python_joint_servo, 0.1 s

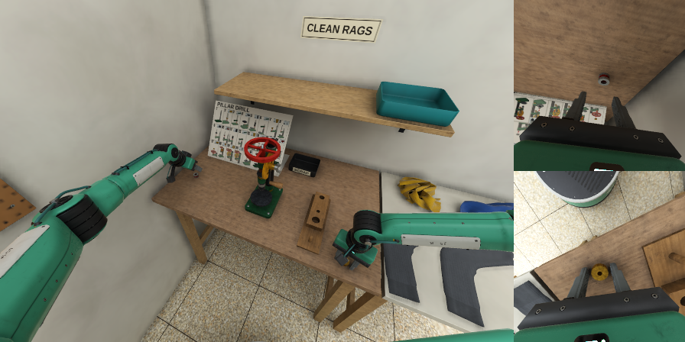R joints 76 66 -115 122 -117 62 -72, 404 -330 14, 0 0 -100, 70 71 0, 42. L joints 67 22 -73 41 79 -45 165, 879 230 61, 50 -28 -82, 48 88 0, 49. Torso joints 674. Head -5 42. Camera 139 -8 692, 74 -6 -67, -9 -100 0
right.servo_j([1.331, 1.160, -2.007, 2.126, -2.047, 1.089, -1.256])
right.gripper.move(0.042)
left.servo_j([1.172, 0.381, -1.282, 0.712, 1.386, -0.783, 2.876])
left.gripper.move(0.049)
torso.move(0.674)
head.move(-0.085, 0.734)

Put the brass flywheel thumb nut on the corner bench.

right.servo_j([1.329, 1.159, -2.007, 2.126, -2.050, 1.086, -1.254])
right.gripper.move(0.046)
left.servo_j([1.172, 0.383, -1.282, 0.716, 1.384, -0.783, 2.879])
